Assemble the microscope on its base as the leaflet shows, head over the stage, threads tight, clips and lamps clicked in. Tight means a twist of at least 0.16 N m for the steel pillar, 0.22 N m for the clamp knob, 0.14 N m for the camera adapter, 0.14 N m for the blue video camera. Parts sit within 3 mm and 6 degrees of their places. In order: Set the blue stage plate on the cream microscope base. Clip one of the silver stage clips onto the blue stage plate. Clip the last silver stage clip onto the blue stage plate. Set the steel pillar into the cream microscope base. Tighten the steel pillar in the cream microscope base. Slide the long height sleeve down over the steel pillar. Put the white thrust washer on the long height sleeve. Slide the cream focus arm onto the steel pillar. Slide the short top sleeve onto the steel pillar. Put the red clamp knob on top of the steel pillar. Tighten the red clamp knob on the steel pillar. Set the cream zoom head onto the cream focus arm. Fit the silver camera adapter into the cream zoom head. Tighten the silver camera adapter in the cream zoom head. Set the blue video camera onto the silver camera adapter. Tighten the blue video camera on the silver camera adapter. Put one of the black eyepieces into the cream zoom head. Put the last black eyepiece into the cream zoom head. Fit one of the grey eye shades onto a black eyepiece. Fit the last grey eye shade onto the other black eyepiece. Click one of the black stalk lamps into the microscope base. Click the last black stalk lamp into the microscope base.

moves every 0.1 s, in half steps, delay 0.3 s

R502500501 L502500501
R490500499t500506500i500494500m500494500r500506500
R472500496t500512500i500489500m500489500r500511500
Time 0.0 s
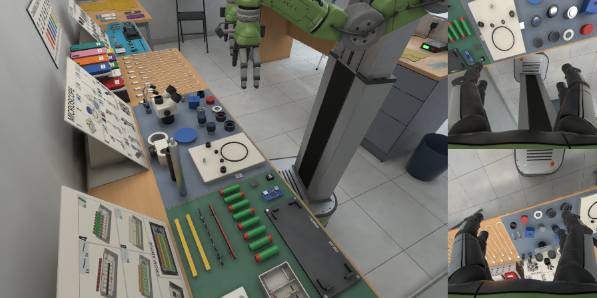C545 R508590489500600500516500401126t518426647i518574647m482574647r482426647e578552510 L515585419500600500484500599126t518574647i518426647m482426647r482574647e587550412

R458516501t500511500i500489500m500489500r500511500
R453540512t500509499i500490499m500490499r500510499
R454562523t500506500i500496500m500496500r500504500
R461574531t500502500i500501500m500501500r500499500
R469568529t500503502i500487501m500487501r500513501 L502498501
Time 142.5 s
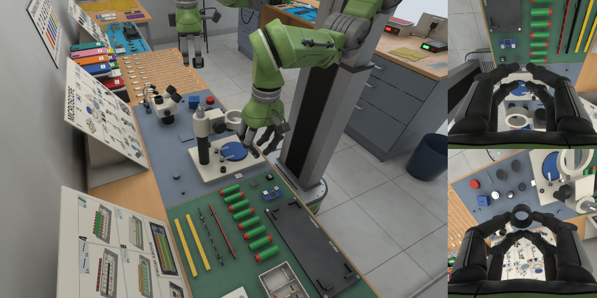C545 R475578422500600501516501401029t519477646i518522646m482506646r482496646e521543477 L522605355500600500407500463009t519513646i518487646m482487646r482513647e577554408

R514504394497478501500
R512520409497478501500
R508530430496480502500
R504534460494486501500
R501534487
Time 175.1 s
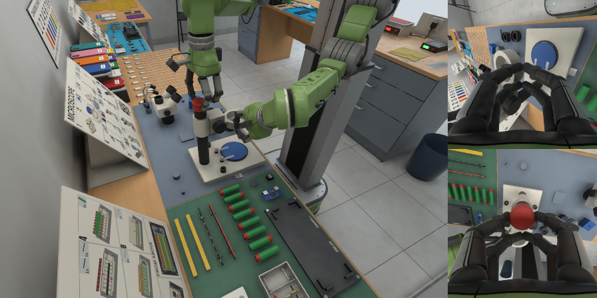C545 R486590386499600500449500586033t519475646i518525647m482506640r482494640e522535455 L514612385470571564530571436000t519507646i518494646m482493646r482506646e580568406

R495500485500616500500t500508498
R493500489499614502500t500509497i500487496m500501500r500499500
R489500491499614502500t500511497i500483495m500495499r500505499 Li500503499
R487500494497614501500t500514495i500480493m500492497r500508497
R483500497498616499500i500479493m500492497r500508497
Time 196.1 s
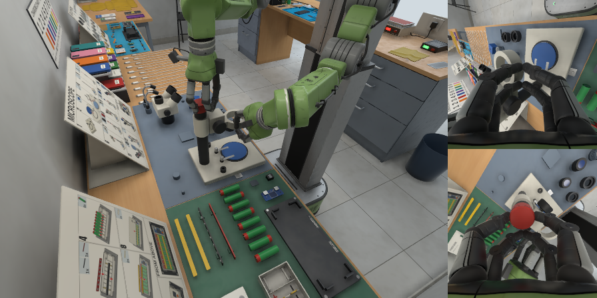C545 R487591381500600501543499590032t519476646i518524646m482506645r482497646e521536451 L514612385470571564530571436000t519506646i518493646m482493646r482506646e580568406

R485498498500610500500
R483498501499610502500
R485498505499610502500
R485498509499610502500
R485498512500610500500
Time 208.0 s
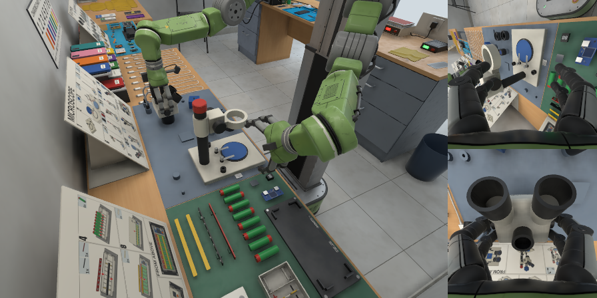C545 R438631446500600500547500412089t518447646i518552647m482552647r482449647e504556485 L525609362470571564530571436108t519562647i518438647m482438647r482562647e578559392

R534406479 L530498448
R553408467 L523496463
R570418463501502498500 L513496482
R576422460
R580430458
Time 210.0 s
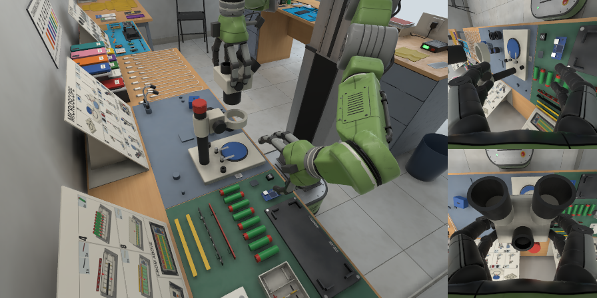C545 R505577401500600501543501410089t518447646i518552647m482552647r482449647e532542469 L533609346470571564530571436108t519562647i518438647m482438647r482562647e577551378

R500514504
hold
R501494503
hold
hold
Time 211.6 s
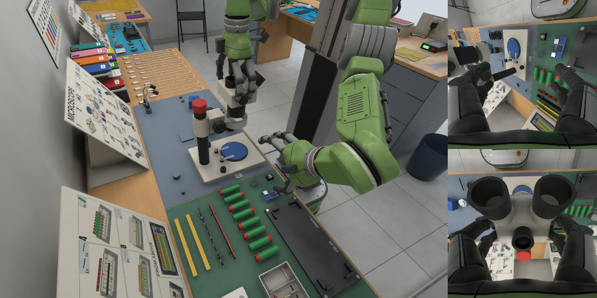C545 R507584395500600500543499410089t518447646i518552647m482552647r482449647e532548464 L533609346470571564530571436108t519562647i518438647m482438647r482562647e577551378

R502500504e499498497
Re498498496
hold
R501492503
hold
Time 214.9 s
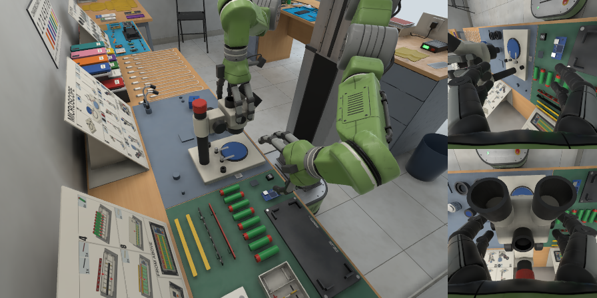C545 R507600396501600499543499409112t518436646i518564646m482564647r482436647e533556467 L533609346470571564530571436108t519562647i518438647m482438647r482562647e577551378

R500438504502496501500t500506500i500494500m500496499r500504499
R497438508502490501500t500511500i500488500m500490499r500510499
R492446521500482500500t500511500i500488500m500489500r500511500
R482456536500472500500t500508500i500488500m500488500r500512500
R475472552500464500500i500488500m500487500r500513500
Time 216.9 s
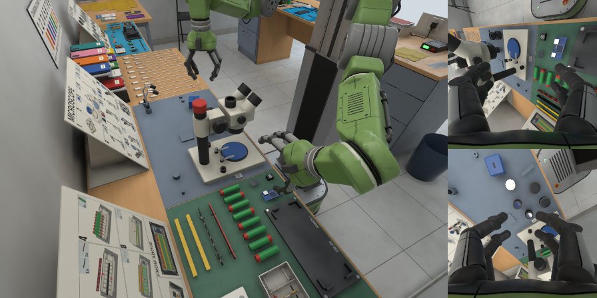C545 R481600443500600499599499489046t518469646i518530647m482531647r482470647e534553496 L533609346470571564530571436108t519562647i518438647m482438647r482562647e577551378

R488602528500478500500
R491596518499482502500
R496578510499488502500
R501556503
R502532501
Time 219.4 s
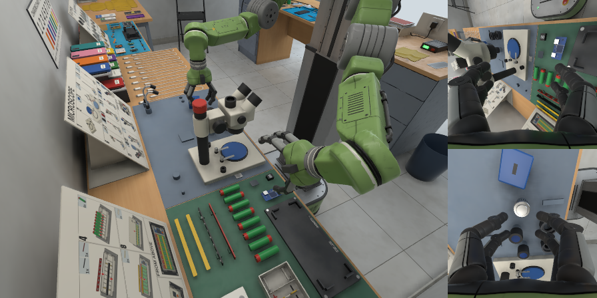C545 R476634454500600500592500539046t518469646i518531647m482531647r482469647e536564502 L533609346470571564530571436108t519562647i518438647m482438647r482562647e577551378

hold
hold
hold
hold
R502512501
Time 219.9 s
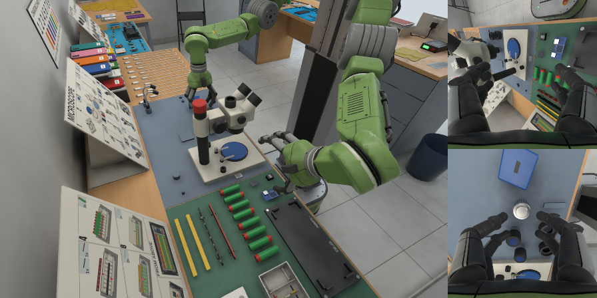C545 R476637454501600500590499543046t518469646i518531647m482531647r482469647e536565502 L533609346470571564530571436108t519562647i518438647m482438647r482562647e577551378

R501526498499502502500
R500534500
R502534501
R501528503
R502520501
R502512504
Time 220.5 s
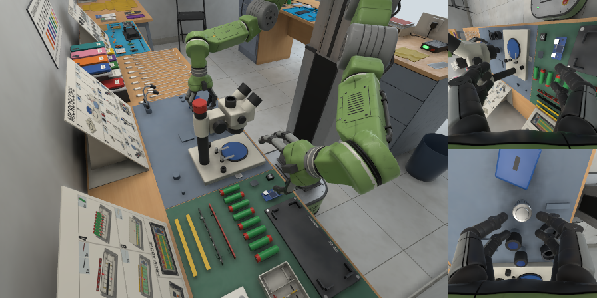C545 R476642453500600500590500543046t518469646i518531647m482531647r482469647e535566501 L533609346470571564530571436108t519562647i518438647m482438647r482562647e577551378

R501504503
hold
Rt500502500i500497500m500497500r500503500
Rt500504500i500495500m500495500r500505500
Rt500504500i500495500m500495500r500505500
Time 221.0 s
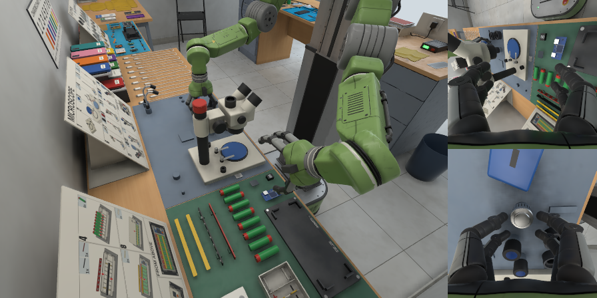C545 R476647453500600500590500543046t518469646i518531647m482531647r482469647e535567501 L533609346470571564530571436108t519562647i518438647m482438647r482562647e577551378

Rt500504500i500495500m500495500r500505500
Rt500504500i500495500m500495500r500505500
Rt500504500i500495500m500495500r500505500
Rt500504500i500499500m500495500r500505500
Rt500499500m500495500r500505500
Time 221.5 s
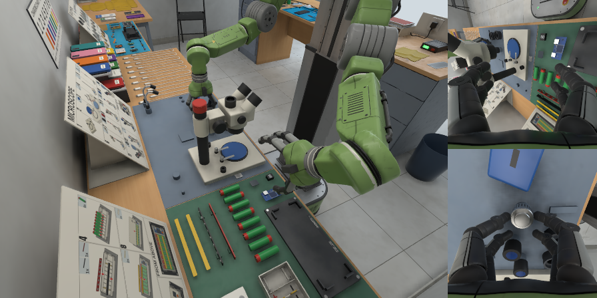C545 R476647453500600500590500543036t518474646i518526647m482525647r482475647e535567501 L533609346470571564530571436108t519562647i518438647m482438647r482562647e577551378

Rm500495500r500505500
Rm500495500r500505500
Rm500495500r500505500
Rm500495500r500505500
Rm500495500r500505500
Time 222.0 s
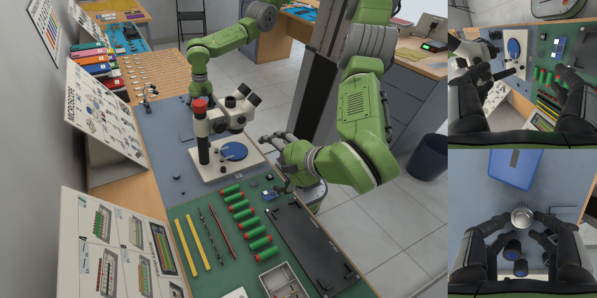C545 R476647453500600500590500543035t518474647i518525647m482518647r482483647e535567501 L533609346470571564530571436108t519562647i518438647m482438647r482562647e577551378

Rm500495500r500505500
Rm500495500r500505500
Rm500495500r500505500
Rm500495500r500505500
Rt500506498i500491497m500493496r500507496
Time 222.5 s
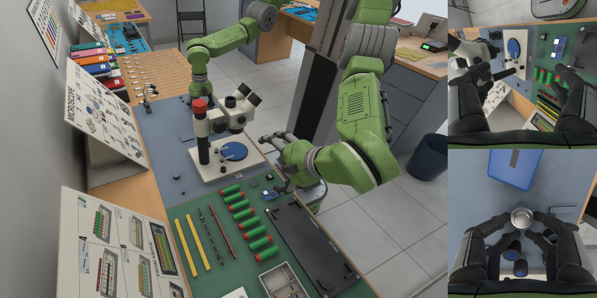C545 R476647453500600500590500543035t518474647i518525647m482510647r482490647e535567501 L533609346470571564530571436108t519562647i518438647m482438647r482562647e577551378

Rt500516495i500476491m500480488r500520488
Rt500525490i500464483m500469478r500531478
Rt500527489i500463482m500467477r500533477
Rt500527488
hold
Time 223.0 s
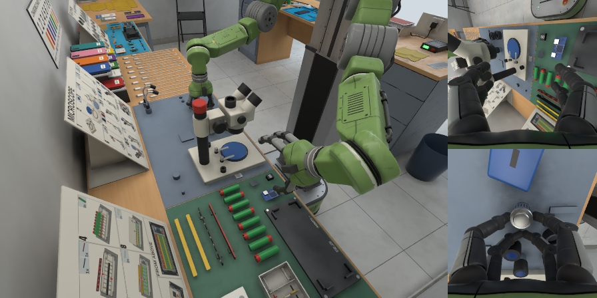C545 R476647453500600500590500543030t518476646i518522646m482505645r482495645e535567501 L533609346470571564530571436108t519562647i518438647m482438647r482562647e577551378

hold
R501480503 L519498512
R501460503 L535498519
R502434501e502496501 L549496528e524484529
R503414499 L555496529498500499500
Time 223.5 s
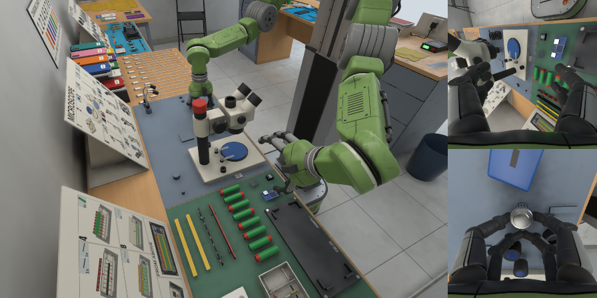C545 R476646453500600500590500543029t518477646i518522646m482505645r482495645e535567501 L533609346470571564530571436108t519562647i518438647m482438647r482562647e577551378

R500398496e498494499 L548498525e520480524
R500392496e496502495 L533500518500500500500e514486516
R496388488 L515498509
R495388481
R496390476
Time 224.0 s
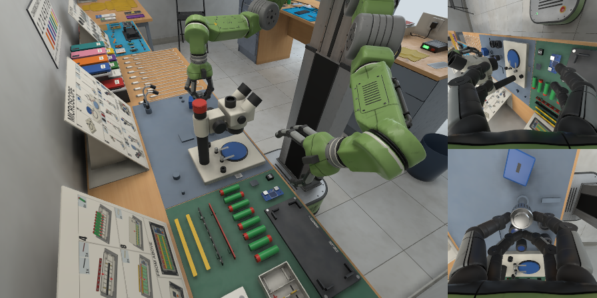C545 R476626453499600499590501543029t518477646i518522646m482505645r482495645e537566502 L545609353469571563531570436108t519562647i518438647m482438647r482562647e583548385

R495390474
R495390466 L502498504
R494392461
R492396453
R492402445
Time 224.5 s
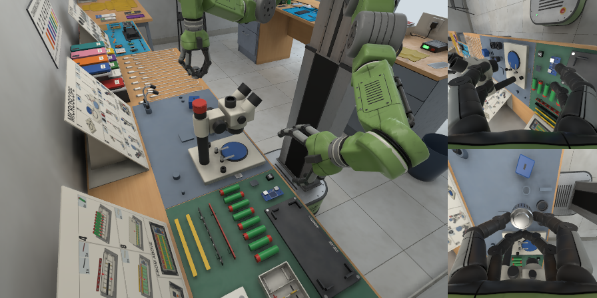C545 R475597447499600499591501542029t518477646i518522646m482505645r482495645e532558497 L546609353469571563531570436108t519562647i518438647m482438647r482562647e584547386

R488408436
R488416429
R487420422
R485428418
R485436411
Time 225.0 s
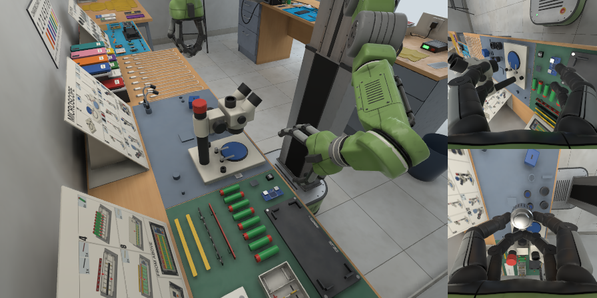C545 R472571432500600500591500543029t518477646i518522646m482505645r482495645e523539485 L546609353469571563531570436108t519562647i518438647m482438647r482562647e584547386

R484444408
R484450405499500502500
R483454402
R483454407
R485456418
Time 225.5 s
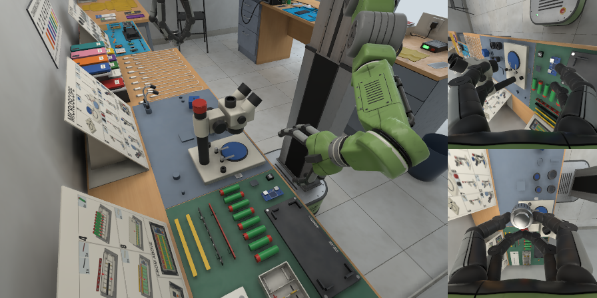C545 R468554408501600501590499543029t518477646i518522646m482505645r482495645e513520466 L546609353469571563531570436108t519562647i518438647m482438647r482562647e584547387

R490460440
R494468464
R497482486
R500494500
R501500506
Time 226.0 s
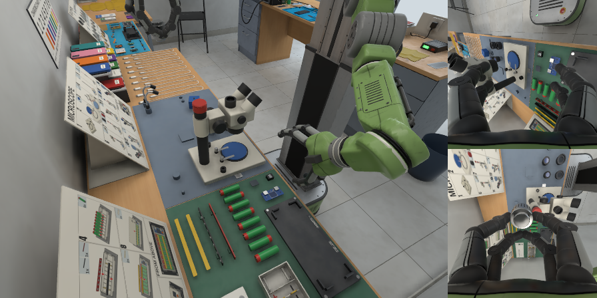C545 R464543386500600502590499543029t518477646i518522646m482505645r482495645e505505447 L546609353469571563531570436108t519562647i518438647m482438647r482562647e584547387

hold
hold
hold
hold
R505498508
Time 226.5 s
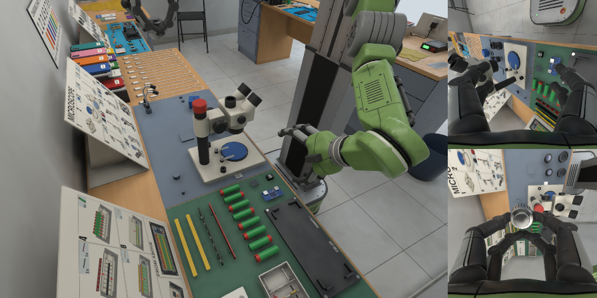C545 R463542384500600500590500543029t518477646i518522646m482505645r482495645e505502446 L546609353469571563531570436108t519562647i518438647m482438647r482562647e584547387

hold
hold
hold
B499500500
B492502500
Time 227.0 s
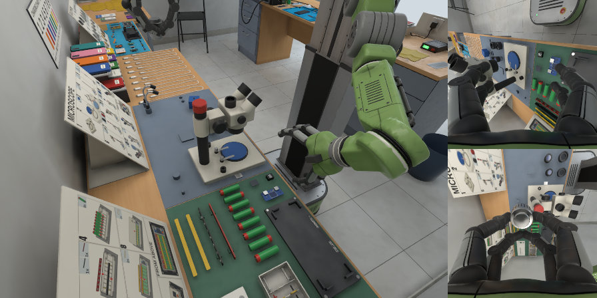C545 R463542385500600500590500543029t518477646i518522646m482505645r482495645e505503446 L546609353469571563531570436108t519562647i518438647m482438647r482562647e584547387

B480507500
B465512500
B454515500
B446518500
B444519501
B445518501
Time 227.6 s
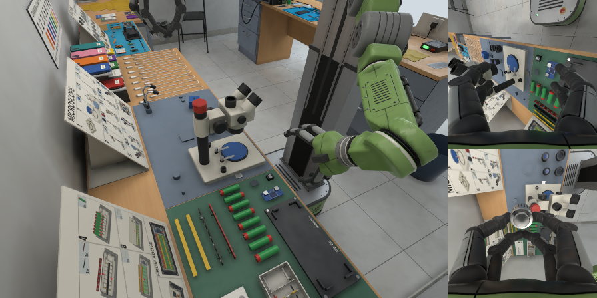C545 R469543385500600500591500543029t518477646i518522646m482505645r482495645e513503447 L552610354470571563531570436108t519562647i518438647m482438647r482562647e592547388

B452516500
B463512500
B477508500
B491503500
hold
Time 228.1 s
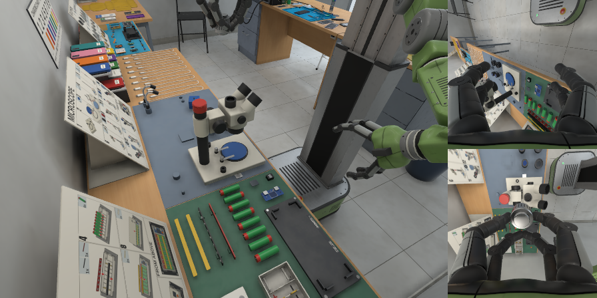C545 R503541390499600500590501543029t518477646i518522646m482505645r482495645e543503451 L585609358469571563531570436108t519562647i518438647m482438647r482562647e622547392

hold
hold
hold
hold
hold
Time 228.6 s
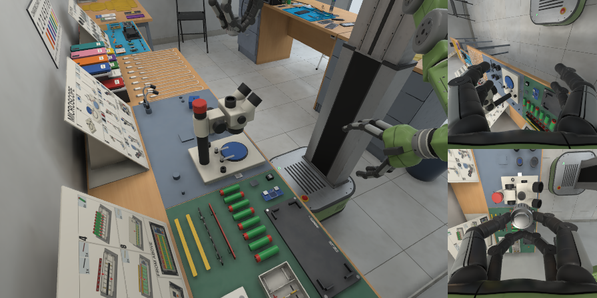C545 R506542390500600500590500543029t518477646i518522646m482505645r482495645e548503452 L589609359469571563531570436108t519562647i518438647m482438647r482562647e628547393

hold
hold
hold
hold
R504500505 L502502504
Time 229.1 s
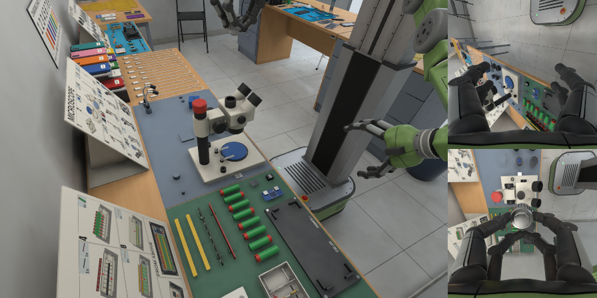C545 R508542390499600500590501543029t518477646i518522646m482505645r482495645e549503452 L591609359469571563531570436108t519562647i518438647m482438647r482562647e628547393

R507510504e499512497 L505510503e499514497
R506522506e499524497 L505522503e499526497
R503536507e498536499 L502536504e498538496
R501546506e498544499 L499546502e498546496
R500552504e498550499 L499550502e498550496
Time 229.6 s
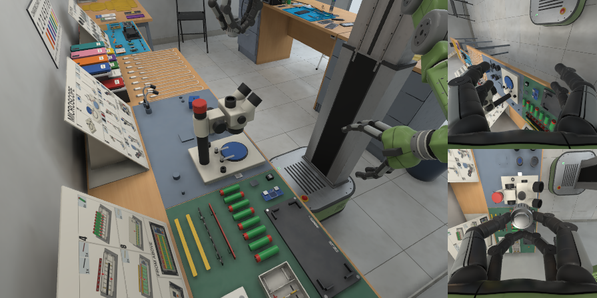C545 R507543390500600500590500543029t518477646i518522646m482505645r482495645e549504452 L590611359469571563531570436108t519562647i518438647m482438647r482562647e628548393

R500548504e498546499 L499546502e499548497
R501544506e498544499 L501544503e499548497
R504540505e499544497 L502542504e499546497
R506542506e499546497 L502544504e499546497
R504542505e498542499 L502542504e499546497
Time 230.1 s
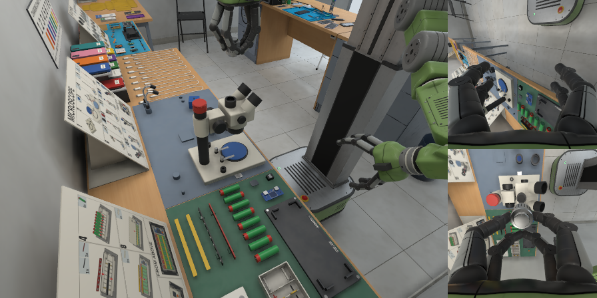C545 R507556390500600500590500543029t518477646i518522646m482505645r482495645e549516452 L590623359469571563531570436108t519562647i518438647m482438647r482562647e628560392

R501542506e498540499 L501540503e499544497
R501540506e498540499 L501540503e499544497
R501540506e498542499 L501542503e498544496
R502542504e499542497 L501542503e499544497
R502538504e499540497 L501540503e499542497
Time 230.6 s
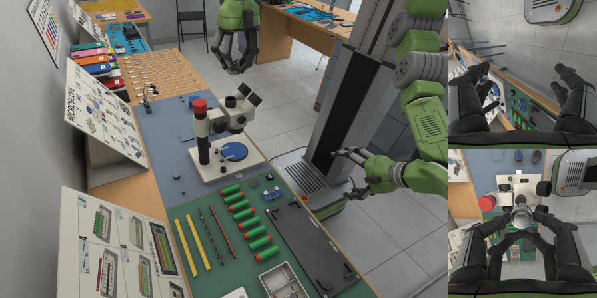C545 R507568390500600500590500543029t518477646i518522646m482505645r482495645e549528452 L590635359469571563531570436108t519562647i518438647m482438647r482562647e628572392

R504536505e498536499 L501536503e499540497
R503526507e498530499 L501526503e499534497
R501516506e498520496 L501514503e500524500
Re498506499 Le499510497
L502500504
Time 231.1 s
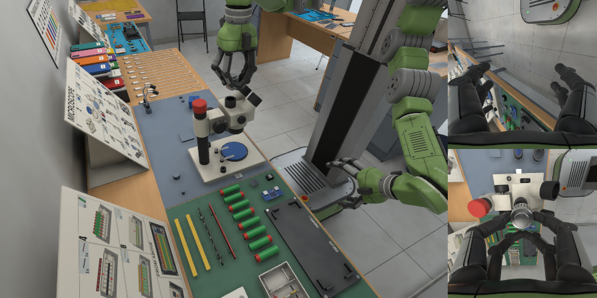C545 R507579390500600500590500543029t518477646i518522646m482505645r482495645e549539452 L590646359469571563531570436108t519562647i518438647m482438647r482562647e628583392

hold
R504500505e499502497 Le499502497
Re498500499 L502498501
hold
hold
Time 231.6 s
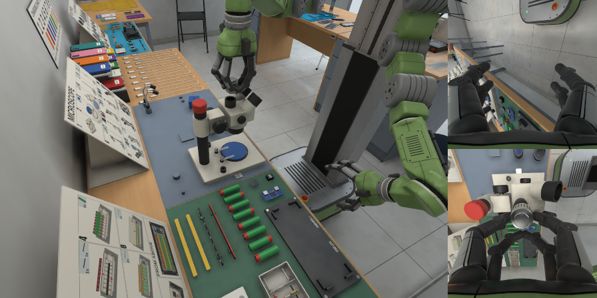C545 R507581390500600500590500543029t518477646i518522646m482505645r482495645e549541452 L590648359469571563531570436108t519562647i518438647m482438647r482562647e628586393

R500498504 L486482515496498502500t500496500i500505500m500505500r500495500
R495496504 L470464526491496506500
R496502507 L451446538485494509500t500496500m500504500
R499510506 L439434545481492512500i500505501m500505501r500495501e504508566
R501510506 L432428549477492514500t500491501i500515501m500515501r500484501e506510570
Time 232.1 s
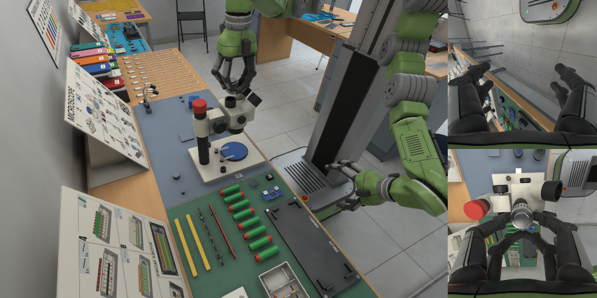C545 R507581390500600500590500543029t518477646i518522646m482505645r482495645e549541452 L589647360469572562531570435106t519561647i518439647m482439647r482561647e628586394

L429428550475490517500t500501500i500501500m500501500r500499500
R502502504 L428430552475490517500t500502499i500495499m500496499r500504499
L430428553473490516500t500504499r500508499
L433432555473490516500
L436436557473490516500
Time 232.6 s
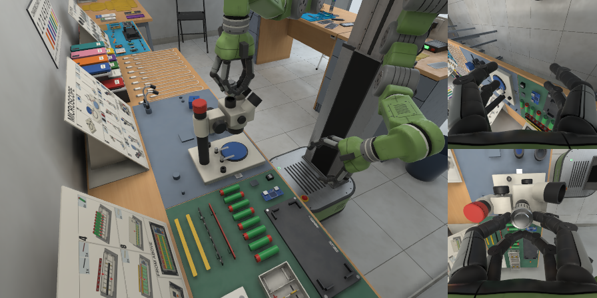C545 R506583390500600500590500543029t518477646i518522646m482505645r482495645e548542451 L572631370457578545529559425086t519553647i518451648m482451647r482549647e630590413

L439434561473490516500
R502498504 L438428562472490515500
L441426565470490514500
L444424567468490513500
L448424564467488512500
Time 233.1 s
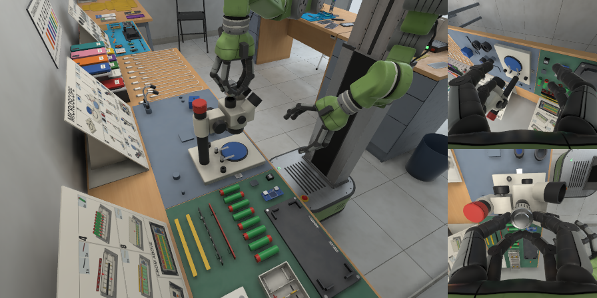C545 R506583390500600500590500543029t518477646i518522646m482505645r482495645e548542451 L554613384443580519530542414098t519557646i518443647m482444646r482557646e632600424

L451422564465488514500
L456424560465488514500
L461428556467488512500e464492508
L469446542471490508500e468494510
L478472524477492507500e480498509
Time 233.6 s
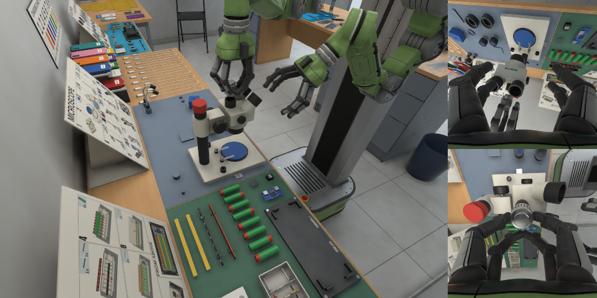C545 R506583390500600500590500543029t518477646i518522646m482505645r482495645e548542451 L539593399434574489536519409098t519557646i518443646m482444646r482557646e631600428

Re498498499 L481496504e488506504
L482512496496500502500
L487512494
hold
hold
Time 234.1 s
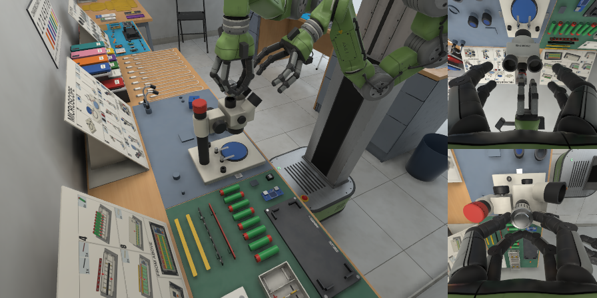C545 R506583390500600500590500543029t518477646i518522646m482505645r482495645e548543451 L531582407431565467543500410098t519557646i518443646m482443646r482557646e625599430

hold
hold
hold
R502496504
R503496502 L502500501
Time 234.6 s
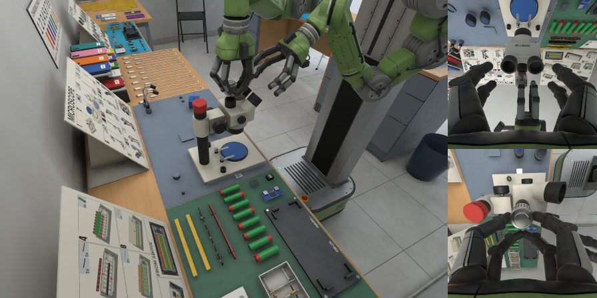C545 R506583390500600500590500543029t518477646i518522646m482505645r482495645e548542451 L529584406431564468543500410098t519557646i518443646m482443646r482557646e625600429

hold
hold
hold
Ri499464482m500468478r500532478 L491508499
Ri499464483m500468479r500531479 L483518494498500499500
Rt501525489i499465484m500469479 L478522491
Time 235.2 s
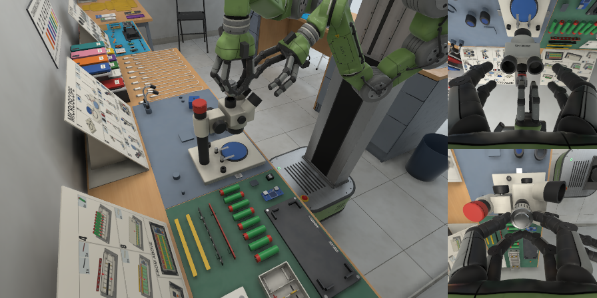C545 R506583390500600500590500543029t518477646i518522646m482505645r482495645e548542451 L529584406431564468543500410098t519557646i518443646m482443646r482557646e625600429

Ri499465484 L476522490
Ri499465484m500469480r500531480 L476520490
Ri499465484r500530480 L478520493
L483518494
L486512496
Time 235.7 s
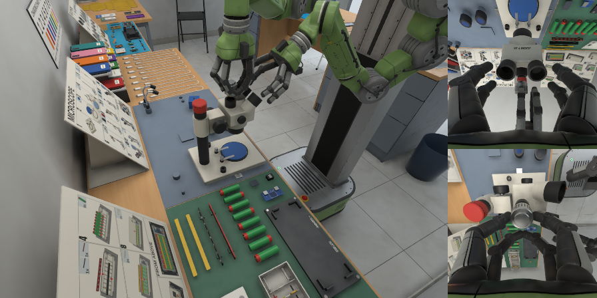C545 R506583390500600500590500543029t519477646i518522646m482505645r482495645e548542451 L524589403431565467543500410098t519557646i518443646m482443646r482557646e623601429

L492506497
hold
hold
Lt500494500i500503500m500503500r500497500
Lt500492500i500505500m500506500r500495500
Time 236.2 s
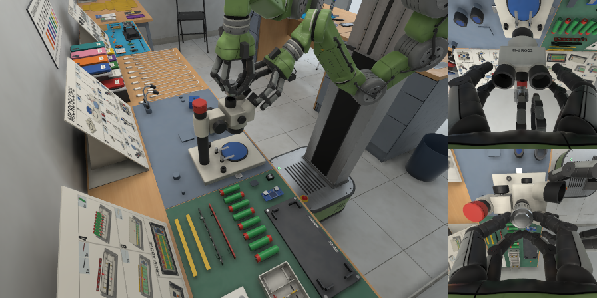C545 R506583390500600500590500543029t519477646i518523646m482505645r482495645e548542451 L519593401431565467543500410098t519557646i518443646m482443646r482557646e621602428

Li500505500r500495500
Lt500498500i500506500m500506500r500494500
Li500506500m500506500r500494500
Li500506500m500506500r500494500
Lt500498500i500506500m500506500r500494500
Lt500497500i500500501m500500501r500499500
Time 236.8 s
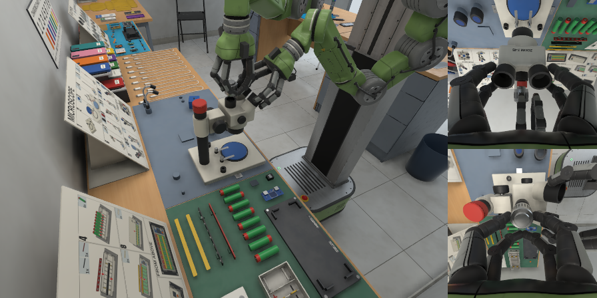C545 R506583390500600500590500543029t519477646i518523646m482505645r482495645e548542451 L519593401431565467543500410084t519550646i518449646m482450646r482550646e621602428

Lt500496500i500499500m500499500
Lt500491500i500516499m500515499r500485499
Rt499524490m500470480 Lt500482499i500532495m500532495r500470496
Lt500474496i500543490m500543490r500460491
Li500540491m500540490r500460491
Lm500538491
Lm500538491r500460491
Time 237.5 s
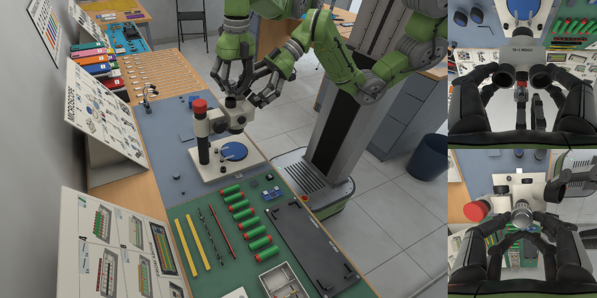C545 R506583390500600500590500543029t519477646i518523646m482505645r482495645e548542451 L519593401431565467543500409077t519547646i518454646m482455646r482546646e621602428

R502498504
hold
R502498504498500499500
R502502504496500500500
R501504506492500497500
R503506507492500497500
R501508506494500499500
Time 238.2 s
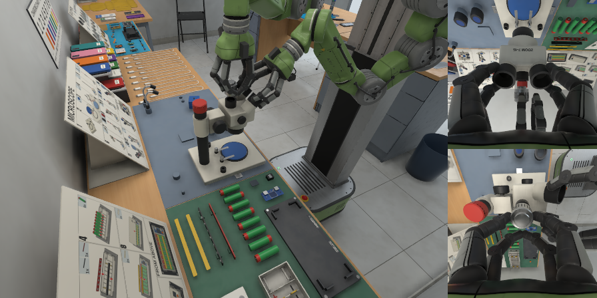C545 R506583390500600500590500543029t518477646i518523646m482505645r482495645e548542451 L519593401431565467542499409074t520546646i518455646m482456646r482545646e621602428

R502510504
R502508504
R503508502
R503508502
hold
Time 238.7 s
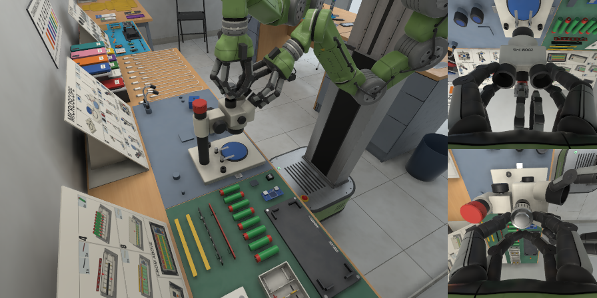C545 R506585390501600494590501543029t518477646i518523646m482505645r482495645e548548453 L519593401431565467542499409074t520545646i518455646m482456646r482545646e621602428

hold
Lt498476497i501539492m501538491r501461491
Li501539492m501538491r501461491
R500500504500508500500 Li501539492m501538491r501461492
R494500501500548500500 Li501539492m501538491r501461491
R487500502500592500500 Li501539492m501538491r501461491
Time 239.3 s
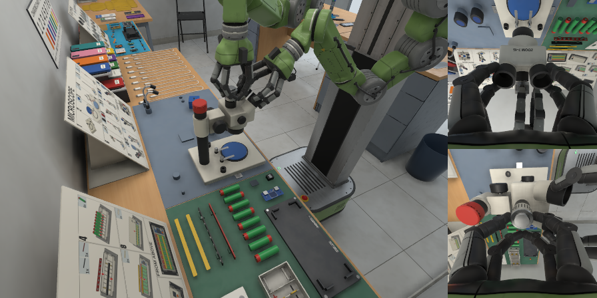C545 R506587390501600495590501543029t518477646i518522646m482505645r482495645e548549453 L519593401431565467542499409074t520545646i518455646m482456646r482545646e621602428

R485500502500614500500 Li502539492m502538491r502461491
R484500507500618500500 Li502539492m502538491r502461492
R485500509500618500500 Li502539492m502538491r502461492
R487500513500618500500 Li502539492m502538491r502461491
R489502517500618500500 Li502539492m502538491r502461491
